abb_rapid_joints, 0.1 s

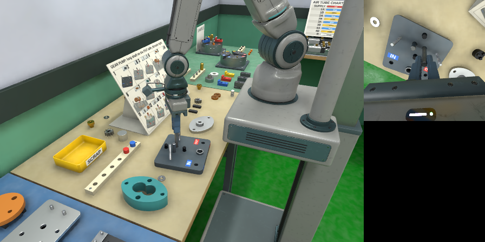R joints -37 30 0 137 1 13 -3, 332 205 97, 0 0 -100, 63 -78 0, 11. Torso joints 615. Base. Camera 33 831 550, 35 -78 -52, -92 -40 0
MoveAbsJ [-37.2,30.5,-0.3,136.8,1.1,12.6,-3.0], vmax, fine, tool0;
g_MoveTo 10.9;
Set_torso [614.6];
Set_base [0.0,0.0,0.0];

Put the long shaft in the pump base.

MoveAbsJ [-37.2,30.6,-0.3,136.8,1.1,12.4,-3.0], vmax, fine, tool0;
g_MoveTo 25.9;
